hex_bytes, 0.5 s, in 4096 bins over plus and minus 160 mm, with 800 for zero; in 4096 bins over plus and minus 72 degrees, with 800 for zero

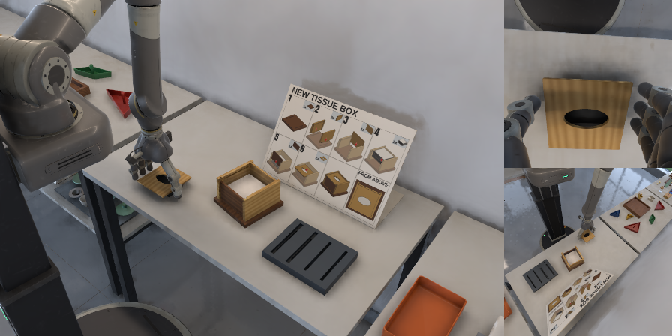R -290 937 1130, -2 100 1, -77 -2 64, 138, tips 0 -82 176, 30 79 178, 0 79 178, -30 80 178. Base. Camera 974, 0 62 79, 100 0 0

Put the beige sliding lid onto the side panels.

8008008008008008005468008A97FC800719801800725802800747807800800800
